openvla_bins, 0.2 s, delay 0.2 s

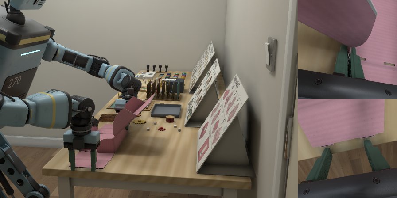R -220 228 1236, 0 97 23, 99 3 -14, 60. L -99 120 1565, -10 89 -44, -99 -4 14, 3. Base. Camera 533, 0 -97 -24

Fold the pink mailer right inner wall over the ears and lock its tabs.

129 126 131 128 128 128 138 128 128 128 128 128 128 1 128 128 128
